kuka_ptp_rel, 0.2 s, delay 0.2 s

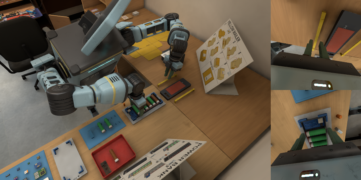R joints 145 8 -108 99 -69 73 -1, 447 23 38, 0 0 -100, -100 9 0, 77. L joints 142 79 -102 125 -72 85 -49, 395 323 53, -3 -25 -97, 100 -9 -1, 22. Torso joints 324. Base. Camera 852 -282 802, -51 39 -77, 64 77 -4

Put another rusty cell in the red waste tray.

R: PTP_REL {A1 -0.54, A2 -0.61, A3 2.31, A4 -1.68, A5 0.10, A6 -1.82, A7 0.13}
L: PTP_REL {A1 -0.03, A2 -0.03, A3 -0.02, A4 -0.08, A5 0.00, A6 -0.01, A7 -0.06}
